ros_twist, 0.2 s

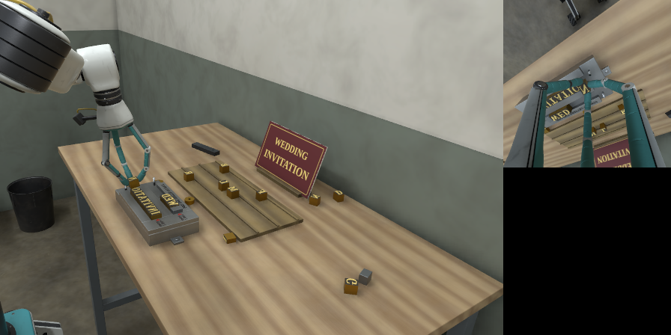R 425 -216 72, 16 -1 -99, 87 48 13, 16, tips 0 -16 200, 6 4 196, -16 11 200. Base. Camera 149 -1178 529, 51 76 -40, 84 -54 3

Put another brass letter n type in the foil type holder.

twist: {linear: {x: -0.003, y: -0.003, z: -0.022}, angular: {x: 0.00, y: 0.03, z: 0.02}}
gripper: {position: 0.001}
thumb: {thumb_x: 0.000, thumb_y: 0.000, thumb_z: 0.000}
index: {index_x: 0.000, index_y: 0.000, index_z: 0.000}
middle: {middle_x: 0.000, middle_y: 0.000, middle_z: 0.000}
cmd_vel: {linear: {x: 0.000, y: 0.000}, angular: {z: 0.00}}
